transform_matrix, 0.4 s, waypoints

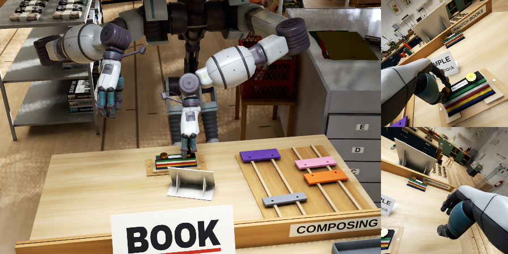R 691 -403 275, 1 0 -100, 90 -44 1, 42, tips 21 27 154, 34 89 155, 9 89 155. L 703 -144 73, 0 0 -100, -100 5 0, 0, tips 8 -43 154, 38 -73 155, 9 -55 87. Base. Camera 2136 -361 1022, -85 14 -50, 17 99 -2
right matrix: 0.437 0.899 0.009 0.691 0.899 -0.437 -0.001 -0.403 0.003 0.008 -1.000 0.275; gripper: 0.042; thumb: 0.021 0.027 0.154; index: 0.034 0.089 0.155; middle: 0.009 0.089 0.155
left matrix: -0.047 -0.999 0.001 0.703 -0.999 0.047 -0.003 -0.144 0.003 -0.001 -1.000 0.073; gripper: 0.000; thumb: 0.008 -0.043 0.154; index: 0.038 -0.073 0.155; middle: 0.009 -0.055 0.087
base: 0.000 0.000 0.000

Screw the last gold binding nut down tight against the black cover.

right middle: 0.009 0.090 0.154
left matrix: -0.051 -0.999 -0.003 0.703 -0.999 0.051 -0.002 -0.145 0.002 0.003 -1.000 0.072; gripper: 0.013; thumb: 0.015 -0.034 0.153; index: 0.030 -0.083 0.154
